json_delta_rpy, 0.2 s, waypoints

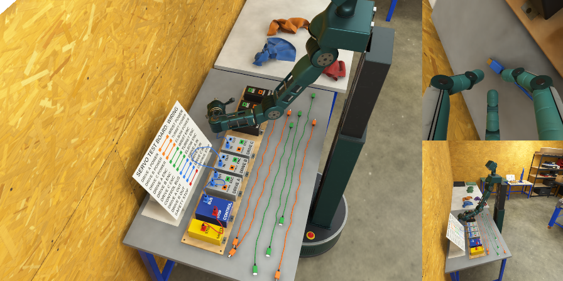R 536 -30 58, 22 -61 -76, -25 72 -65, 31, tips 0 -24 153, 21 12 152, -20 12 152. Base. Camera 43 1266 1556, 24 -58 -78, -94 -32 -5

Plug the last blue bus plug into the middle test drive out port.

{"arm": {"position": {"x": -5.0, "y": -2.4, "z": -7.2}, "rotation": {"roll": -1.0, "pitch": 0.3, "yaw": 0.6}, "thumb": {"thumb_x": 0.0, "thumb_y": -0.2, "thumb_z": 0.1}, "index": {"index_x": -0.4, "index_y": 0.0, "index_z": -0.6}, "middle": {"middle_x": 0.4, "middle_y": -0.4, "middle_z": -0.6}}}
